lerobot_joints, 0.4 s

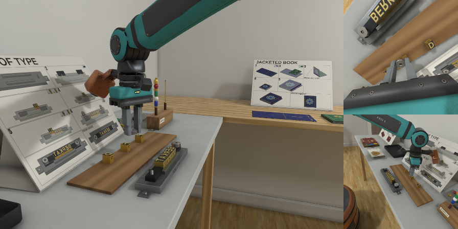R joints 25 10 99 0 70 -4, 681 -286 71, 0 -1 -100, 35 94 -1, 23. Camera 330 274 262, 38 -90 -22, -92 -39 1
{"j1.pos": 24.6, "j2.pos": 10.0, "j3.pos": 99.4, "j4.pos": -0.4, "j5.pos": 70.3, "j6.pos": -3.8, "grip.pos": 21}

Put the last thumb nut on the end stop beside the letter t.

{"j1.pos": 22.6, "j2.pos": 4.3, "j3.pos": 105.8, "j4.pos": 0.2, "j5.pos": 69.7, "j6.pos": -59.8, "grip.pos": 0}
